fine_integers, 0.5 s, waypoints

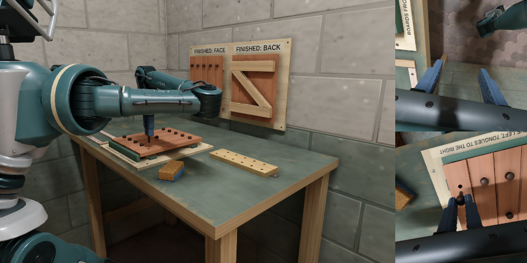R 351 -226 110, 0 0 -100, 50 87 0, 14. L 303 104 115, 1 0 -100, -80 61 0, 61. Base. Camera -481 -709 361, 91 32 -26, 33 -94 -1
35096,-22575,10957,-8097,-30314,-27,1437,30332,10353,11546,-13898,28070,7,6062,0,0,0

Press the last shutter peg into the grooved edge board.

34631,-22416,8918,-8101,-30308,-7,36,30331,10357,11540,-13901,28070,8,6062,3,3,0
